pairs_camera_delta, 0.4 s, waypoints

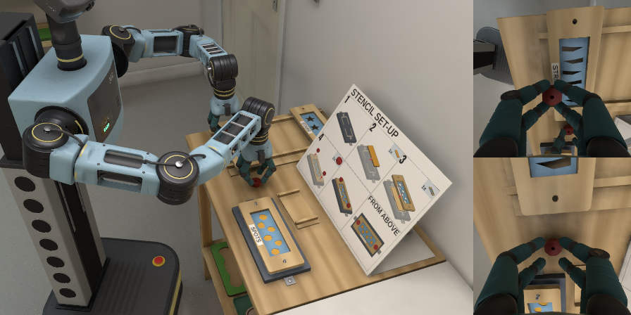R 54 53 1353, 0 76 65, 97 -17 20, 19, tips 19 -17 131, 19 18 131, -19 18 131, -19 -18 131. L -35 -78 1438, 0 76 65, 97 -16 18, 4, tips 18 10 131, 19 -10 130, -19 -11 130, -19 11 130. Base. Camera 952, 0 -76 -65

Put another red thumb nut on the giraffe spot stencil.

R: position x=+0 y=+15 z=+11 grip=-15 thumb thumb_x=+0 thumb_y=+8 thumb_z=+0 index index_x=+0 index_y=-8 index_z=+0 middle middle_x=+0 middle_y=-8 middle_z=+0 ring ring_x=+0 ring_y=+8 ring_z=+0 | L: position x=+0 y=+0 z=+0 rotation rx=-0.1 ry=+0.2 rz=-0.1 grip=-4 thumb thumb_x=+0 thumb_y=-7 thumb_z=-3 index index_x=+0 index_y=+12 index_z=-5 middle middle_x=+0 middle_y=+11 middle_z=-5 ring ring_x=+0 ring_y=-11 ring_z=-5 | base forward=+0 left=+0 turn_left=+0.0
